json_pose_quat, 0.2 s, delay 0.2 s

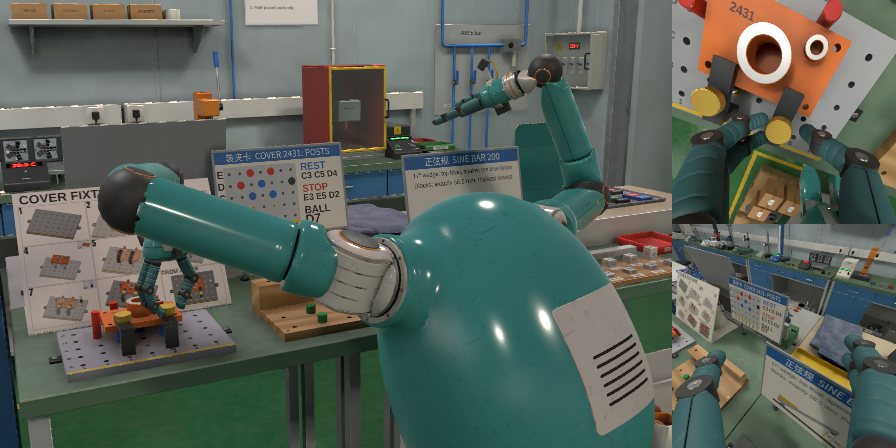R 405 -424 403, 88 21 -42, 28 -96 11, 126, tips 0 -75 146, 12 74 147, -12 74 147. L 527 271 89, -2 3 -100, 2 -100 -3, 34, tips 0 26 145, 12 -25 147, -12 -25 146. Base. Camera -642 956 547, 70 -67 -23, -70 -72 -1
{"right": {"position": [0.405, -0.424, 0.403], "rotation": [0.031, -0.829, -0.146, -0.539], "gripper": 0.126, "thumb": [0.000, -0.075, 0.146], "index": [0.012, 0.074, 0.147], "middle": [-0.012, 0.074, 0.147]}, "left": {"position": [0.527, 0.271, 0.089], "rotation": [0.016, -1.000, -0.009, 0.008], "gripper": 0.034, "thumb": [0.000, 0.026, 0.145], "index": [0.012, -0.025, 0.147], "middle": [-0.012, -0.025, 0.146]}, "base": [0.000, 0.000, 0.000]}

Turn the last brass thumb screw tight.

{"left": {"position": [0.529, 0.273, 0.089], "rotation": [0.014, -0.881, -0.472, 0.012], "gripper": 0.033}}
